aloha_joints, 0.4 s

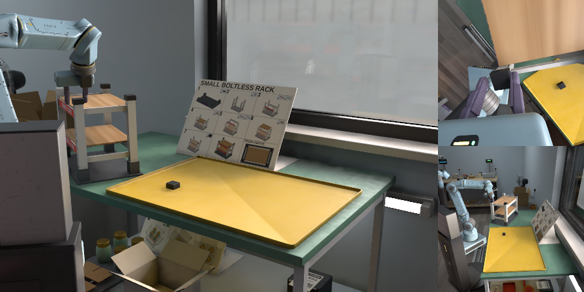R joints 48 -20 6 116 -133 -88 -39, 302 -124 262, 35 10 -93, 31 -95 1, 40. Torso joints 414. Base. Camera -1157 -288 492, 95 -16 -26, -17 -99 0
[0.838, -0.346, 0.096, 2.016, -2.325, -1.533, -0.683, 0.55, 0.414, 0.000, 0.000, 0.000]

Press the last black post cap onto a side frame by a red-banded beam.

[0.834, -0.334, 0.077, 1.962, -2.301, -1.598, -0.658, 0.55, 0.414, 0.000, 0.000, 0.000]
